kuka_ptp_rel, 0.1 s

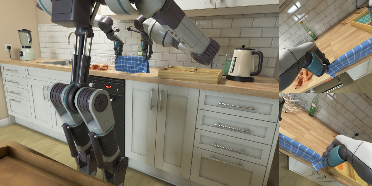R joints 60 35 -61 132 28 -106 71, 532 -32 1051, 1 0 -100, 100 -1 1, 0, tips 21 46 155, 32 61 155, 6 60 155. L joints 113 63 -120 136 41 -67 87, 534 212 1049, 1 1 -100, -100 0 -1, 0, tips 22 -45 153, 34 -61 155, 6 -59 153. Torso joints 553. Base. Camera -654 -606 1128, 86 45 -25, 47 -88 3

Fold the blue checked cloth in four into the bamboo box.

R: PTP_REL {A1 -0.68, A2 0.09, A3 -0.67, A4 1.60, A5 -0.85, A6 -0.91, A7 0.97}
L: PTP_REL {A1 -0.41, A2 0.71, A3 -0.68, A4 1.69, A5 -1.59, A6 -0.73, A7 1.06}
L: GRIP(0.5)
